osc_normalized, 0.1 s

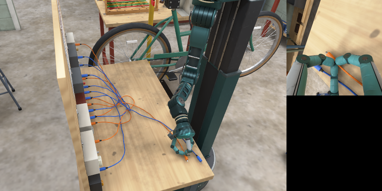R 316 368 10, 10 53 -84, -15 -83 -54, 5, tips 0 -9 134, 10 6 136, -10 6 137. Base. Camera 796 858 938, -33 -67 -66, -91 41 5

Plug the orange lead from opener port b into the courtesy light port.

[-0.002, -0.013, 0.042, 0.000, 0.000, 0.000, 1.00, 0.000, 0.006, -0.008, -0.007, -0.007, -0.007, 0.000, 0.000, 0.000, 0.000, 0.000, 0.000]
